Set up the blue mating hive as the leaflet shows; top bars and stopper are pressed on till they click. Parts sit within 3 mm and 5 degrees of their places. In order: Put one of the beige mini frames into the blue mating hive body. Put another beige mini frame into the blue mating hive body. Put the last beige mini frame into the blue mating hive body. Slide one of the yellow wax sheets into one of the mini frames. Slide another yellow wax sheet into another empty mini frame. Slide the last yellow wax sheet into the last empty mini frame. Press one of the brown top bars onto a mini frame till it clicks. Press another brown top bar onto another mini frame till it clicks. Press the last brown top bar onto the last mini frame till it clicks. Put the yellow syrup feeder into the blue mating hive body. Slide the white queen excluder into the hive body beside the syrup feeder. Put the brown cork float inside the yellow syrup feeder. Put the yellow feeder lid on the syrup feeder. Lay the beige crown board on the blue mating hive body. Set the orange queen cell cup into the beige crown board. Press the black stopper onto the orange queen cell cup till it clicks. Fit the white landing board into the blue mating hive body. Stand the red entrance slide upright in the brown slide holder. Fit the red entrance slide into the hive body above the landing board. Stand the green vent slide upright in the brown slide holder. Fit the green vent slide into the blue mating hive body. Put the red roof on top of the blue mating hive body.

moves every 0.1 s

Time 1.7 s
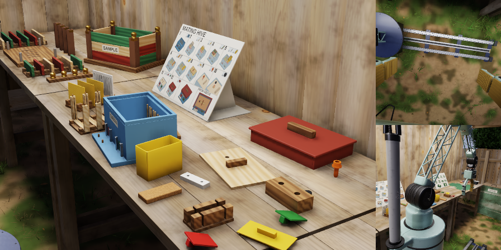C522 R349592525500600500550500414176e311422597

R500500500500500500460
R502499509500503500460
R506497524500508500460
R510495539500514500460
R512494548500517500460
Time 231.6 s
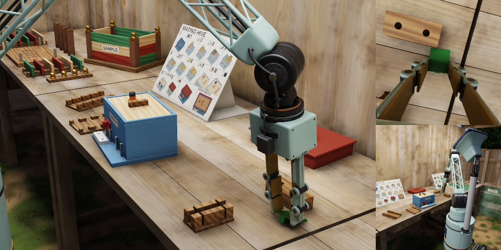C522 R553651498512599508558500419049e452497518

R493472502497501505500
R487468503493501511500
R484480504490501516500
R482488505488501518500
R482492504488501518500
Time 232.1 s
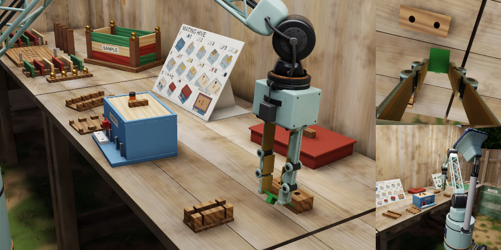C522 R545639499492600495557500418049e452495526

R482495504488501518500
R481496505488502519500
R481495505488502519500
R482495505488501519500
R481495504489501519500
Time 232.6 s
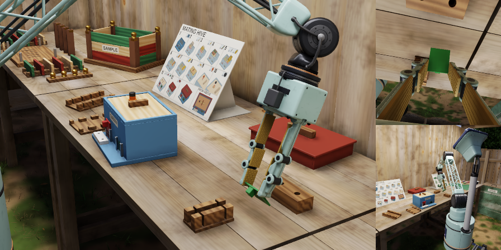C522 R536636502463590477554501416049e463504535

R481496505488502518500
R481496504488502518500
R482495505488501519500
R481495505488501519500
R481496505488502519500
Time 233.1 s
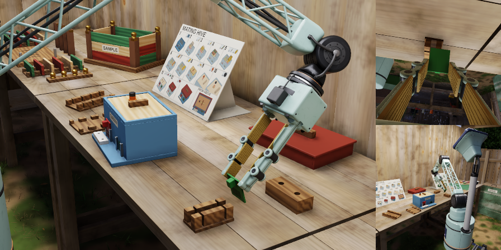C522 R526633504438570463552500414049e473517542

R482497505489502518500
R483499504490502517500
R488506503492501513500
R494513502495500508500
R497512501
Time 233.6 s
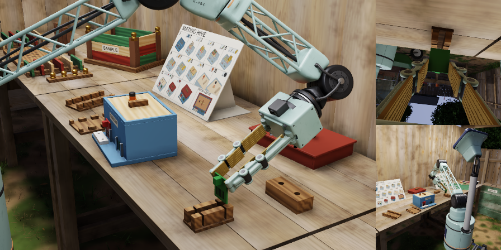C522 R520635505426551457550500414049e482531547

hold
hold
hold
R500501500
R500504500
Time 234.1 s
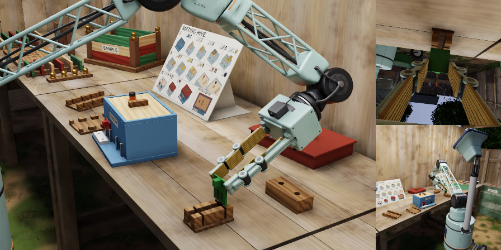C522 R520636505425550456550500414049e482532547

R500506500
R500506500
R500505500
R500505500
R500504500
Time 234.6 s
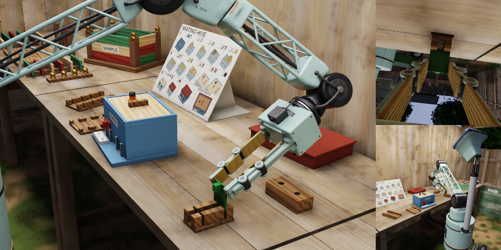C522 R520639505425550456550500414049e483534547

R500502500
hold
hold
R500508500
R500516500
R500516500
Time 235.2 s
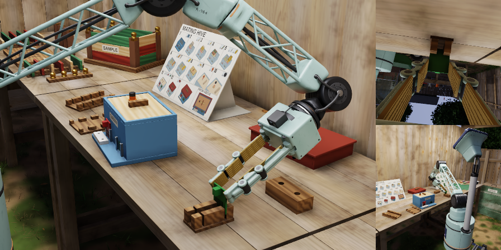C522 R520642505425550456550500413049e484536547

R500509500500500500511
R500504500
hold
hold
hold
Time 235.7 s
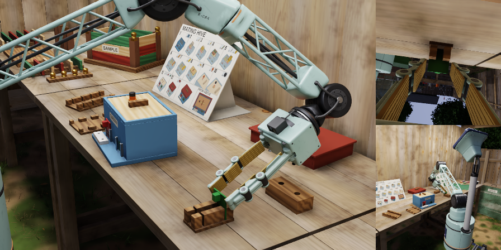C522 R520645505425550456550500413060e485538547

hold
R500484500
R500470500501500499466
R498466500504500494500
R496474498506500489500
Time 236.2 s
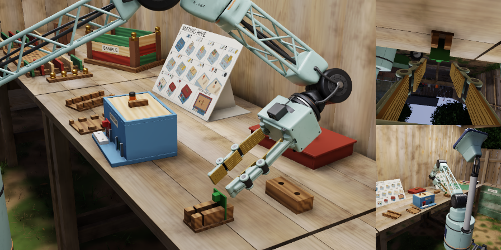C522 R520637505426551457550500414060e481529546

R494483496508501486500
R495493496510501484500
R495499497511500483500
R495500497511500482500
R495500497511501482500
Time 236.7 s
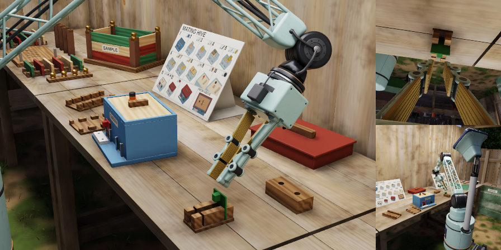C522 R517632504442574466551500414026e464505541

R495501497511501482500
R495501497511500482500
R494501497510500482500
R494501497510501482500
R494501497511501482500
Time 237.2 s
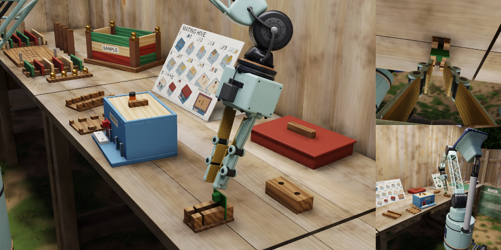C522 R514633502467592481550500413026e444486534

R495501496511500483500
R495501497511500483500
R495501498510500485500
R495500497508500487500
R498501498506500490500
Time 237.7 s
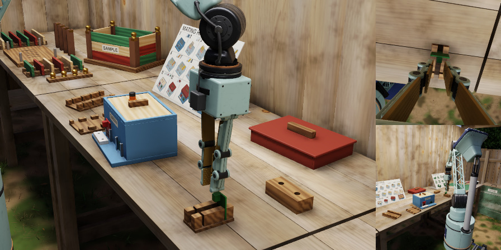C522 R511634501497600498550500413026e427474527

R498500498504500494500
R499500499502500497500
hold
hold
hold
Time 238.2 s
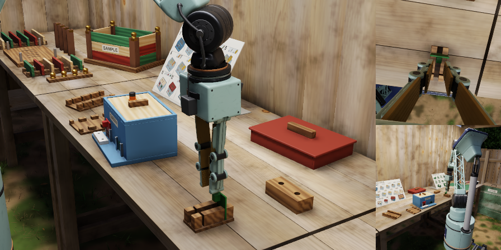C522 R511634500503600502550500413026e423472526

R501508501499501501500
R502517501499501502500
R502521501
R500517500
R499509500
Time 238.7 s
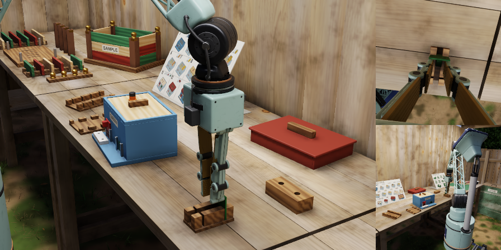C522 R511641500501600501549500413026e429475525

R500505500
hold
R500500500500500500482
hold
hold
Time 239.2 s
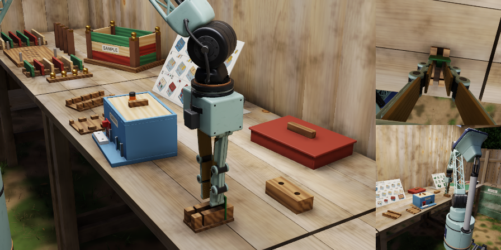C522 R511642500501600501549500413025e429476525

hold
hold
hold
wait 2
R500485500
R498470502
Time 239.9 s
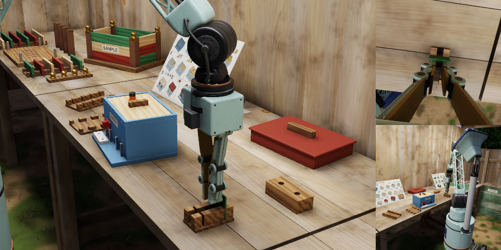C522 R511641500501600501549500413013e428475525

R489463512
R481469523500501500500
R472476534
R467482540500501501500
R465487542500501502500
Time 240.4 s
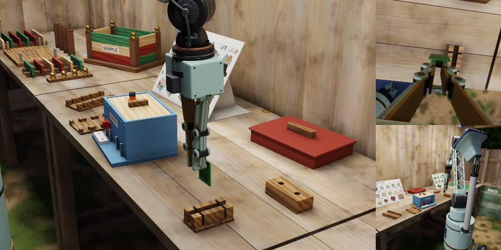C522 R502626511503600500548499412013e412464535

R465487542501502502500
R465486542
R465486542502501502500
R465487542502501502500
R466487542502502502500
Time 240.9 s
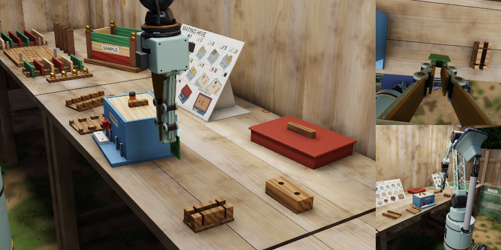C522 R483619535503600499545498411013e393455546

R466486542
R465486542502501503500
R465487541502501503500
R465487542502502502500
R465487542
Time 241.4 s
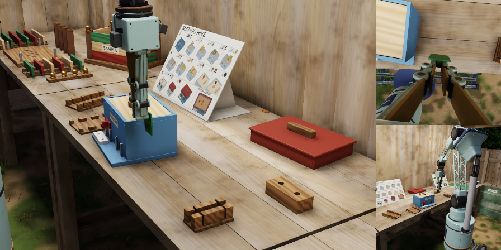C522 R467612554502600498543498410013e374449554

R466486542502501502500
R466487542503501502500
R466487541503502503500
R469488537
R475490532503501502500
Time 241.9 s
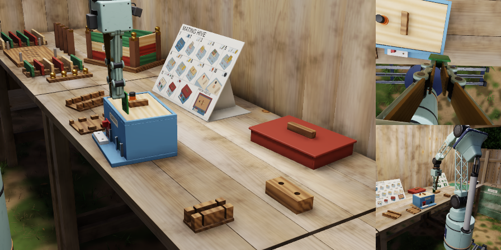C522 R448605577502600498540497409013e356446557

R484495519
R494498507
hold
hold
hold
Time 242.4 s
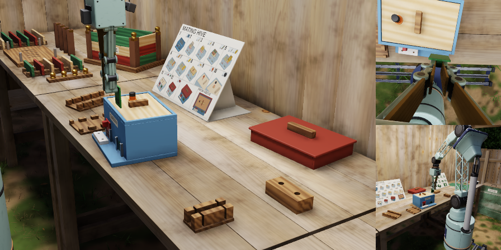C522 R444603582500600501540501408013e354446557

R500500500499500500500
R498506503
R494516508
R493528509
R496537506
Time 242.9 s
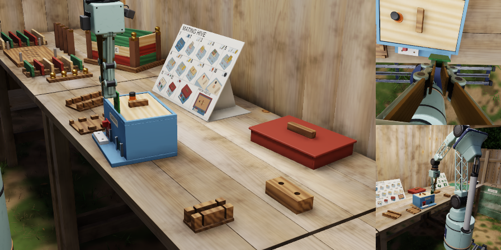C522 R442607584500600500540500408013e358446559

R499540502
R499538500
R499530500
R500522500
R500512500
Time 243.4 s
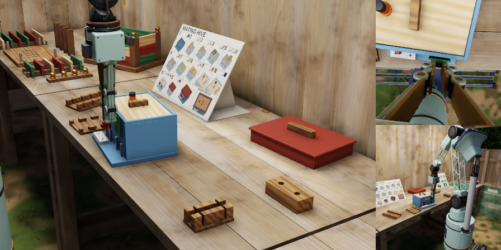C522 R442627585500600500540500408013e372449564

R500505500
hold
hold
hold
R501501500
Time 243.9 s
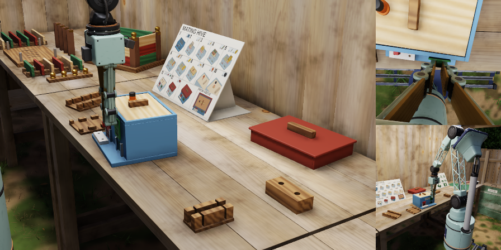C522 R442628585500600500540500408013e373449564

R502503501500501500500
R502504501
R502504501
R501504501
R501505500
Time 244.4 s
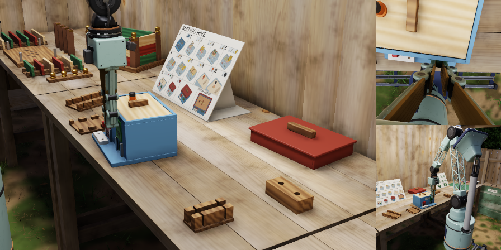C522 R442630586500600500539500408013e376450565

R500505500
R500505500
R500504500
hold
hold
hold
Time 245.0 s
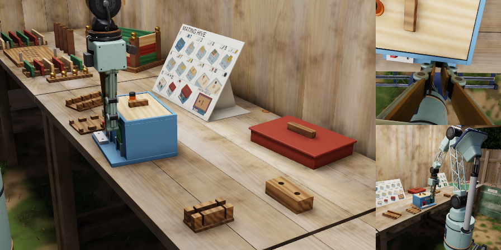C522 R442632586500600500539500408013e378451565

R500507500
R500515500
R500519501
R500517500
R500512500
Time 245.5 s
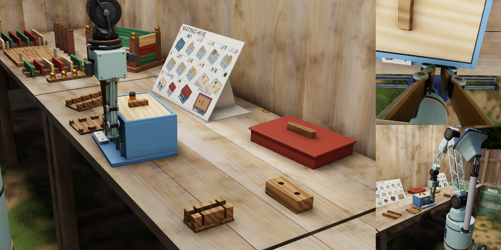C522 R442638586500600500539500408013e385453568

R500507500500500500510
R500502500500500500509
hold
hold
hold
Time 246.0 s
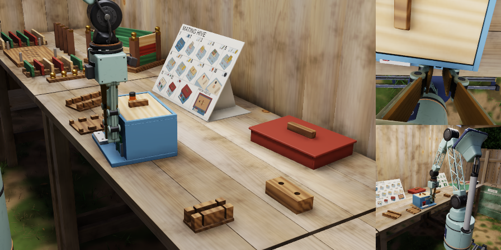C522 R442641586500600500539500408022e387453568

hold
R500484500
R500467500500500500514
R500452500
R505449501500501500500
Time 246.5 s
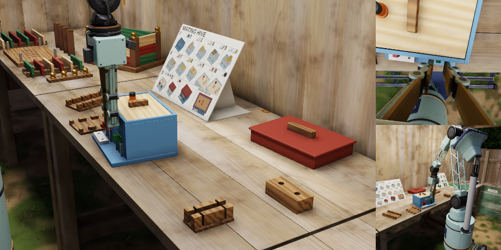C522 R443626586501600500539500408031e375450564

R517452502500505501500
R531462504500509501500
R546482506500512501500
R552497507500514501500
R557507508500515500500
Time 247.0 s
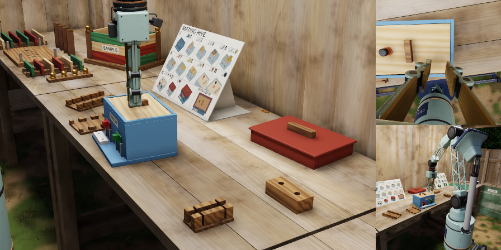C522 R463614588499600501521501402036e375450563

R557510508500515500500
R555510507500515499500
R557511507500515498500
R556510507500515498500
R556510508500515498500
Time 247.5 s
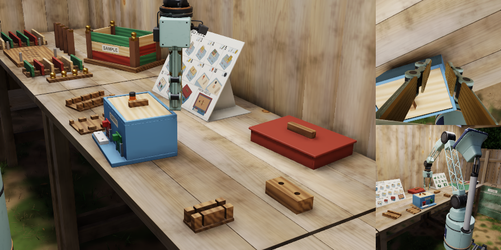C522 R489618591498600501496500400036e402459569

R556511508500515498500
R556511507500515497500
R557511507500515497500
R556510507500516498500
R556510507500516498500
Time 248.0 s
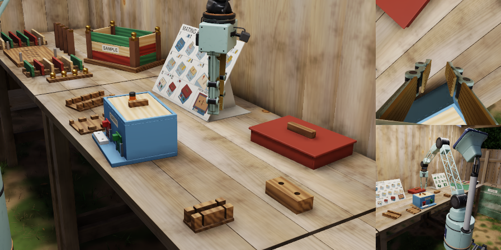C522 R520623596498600500466499406036e425471573

R557510507500515497500
R556511508500515497500
R556511508500515498500
R557511508500515498500
R557511508500515497500
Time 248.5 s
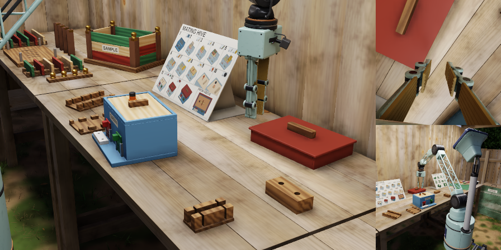C522 R547627599498600500444498417036e446488577

R556511508500515497500
R556511507501515497500
R556511507501515498500
R552511507500514498500
R543510506500512497500
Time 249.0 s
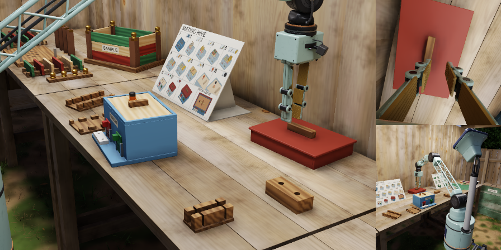C522 R577632603497600500423498436036e467511580

R532507504500509497500
R517503502
R507503501
R500501500
hold
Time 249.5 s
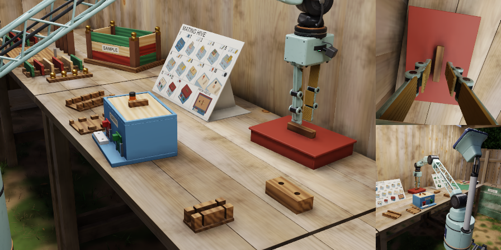C522 R583634603500600500419500441036e472519581

R500502500
R500509501
R500518501
R500521501
R500518500
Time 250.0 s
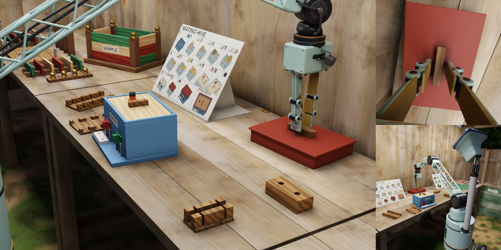C522 R583641604500600500420500441036e473521581

R500510500
R500505500
hold
hold
hold
R500500500500501500473
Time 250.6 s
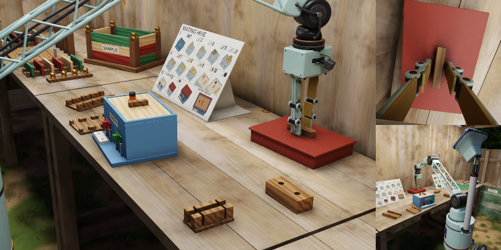C522 R583643604500600500419500441036e473521581

hold
R500500500500500500500
hold
hold
hold
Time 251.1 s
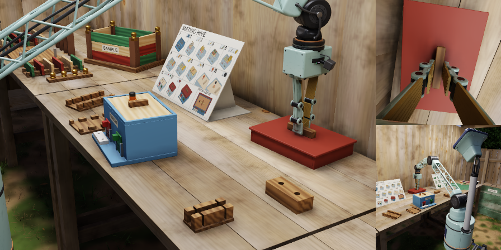C522 R583643604500600500419500441019e473521581

hold
hold
R500484500
R498467500
R490452500
R481452501500501500500
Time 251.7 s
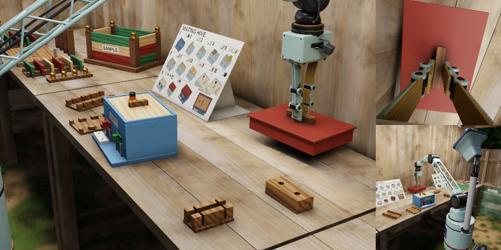C522 R582632604500600500419500441019e470516580

R467459501500502500500
R456469502500503500500
R449479502500502501500
R447483503500502502500
R446486503500503503500
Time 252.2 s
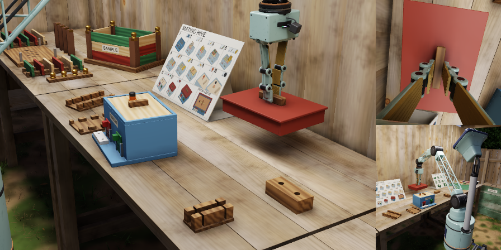C522 R557617605503600501417503445019e449492579

R446486502500503503500
R446486502499503503500
R446485502499503503500
R446486503
R447486503500502502500
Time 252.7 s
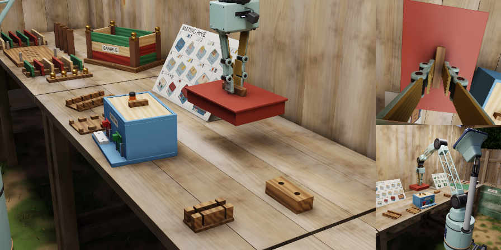C522 R529610606502600500414502449019e427474578

R446486502500503502500
R446486502500503503500
R446486503500503503500
R447486503500503503500
R446486502500502503500
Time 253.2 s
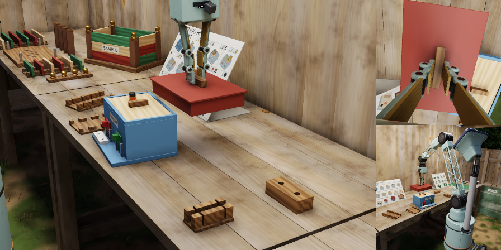C522 R500603608502600500411502454019e404461575

R447486502500502502500
R447486502500503502500
R446486503500503502500
R446488503500503503500
R448491503500502503500
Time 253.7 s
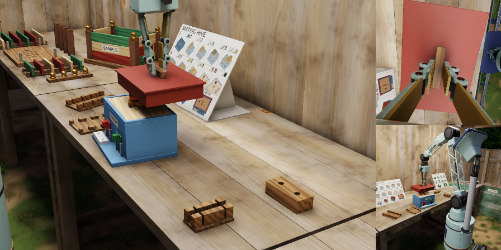C522 R472597609502600500409502459019e380451570

R455506502500502503500
R465522502
R481529502500501502500
R493524501
R500514500
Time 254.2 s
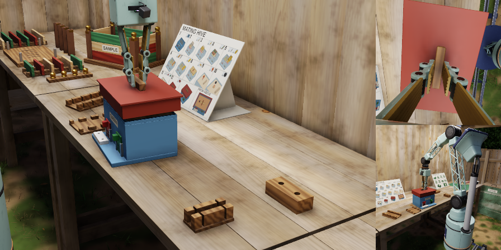C522 R460608609501600500408501461019e374450570

hold
hold
hold
hold
R500501501
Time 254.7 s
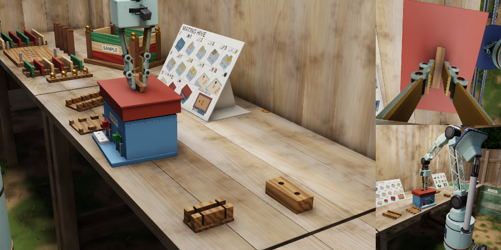C522 R460608609501600500408501460019e376450570

R500503501
R500505501
R500504500
R500504500
R500499500
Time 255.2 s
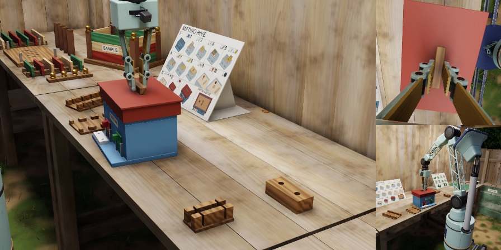C522 R460610610500600500408500460019e377451571

hold
hold
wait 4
R499498500
R499499499
R499502499
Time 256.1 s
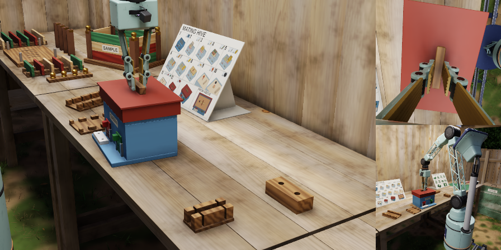C522 R460610610501600500408501460019e376451571

R500504500
R500505500
R500504500
R500505500
R500503500
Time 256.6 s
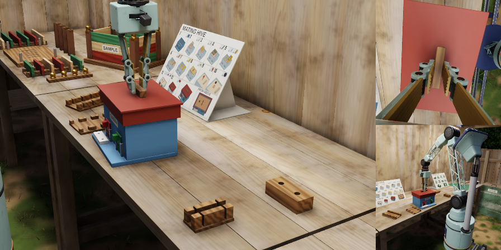C522 R460612609501600500408501460019e378451571

hold
hold
R500501500500500500510
hold
hold
hold
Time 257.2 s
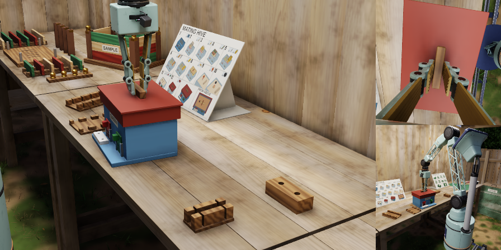C522 R460613609501600500408501460028e378451572

hold
hold
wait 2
R500487500
R500473500500500500540
R499460500
